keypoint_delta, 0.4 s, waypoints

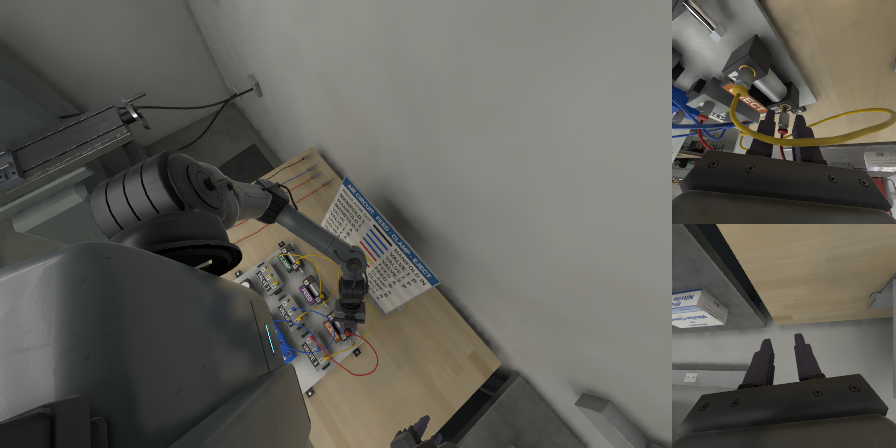R 233 748 -260, 63 73 26, -53 16 83, 31. L 40 884 -35, -3 82 -57, 100 -2 -7, 26. Base. Head 68 69. Camera 964, 0 93 36, 100 0 0

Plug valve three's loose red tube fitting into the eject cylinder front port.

R500500500 L502486487497515523497513523 B500500500 E500500
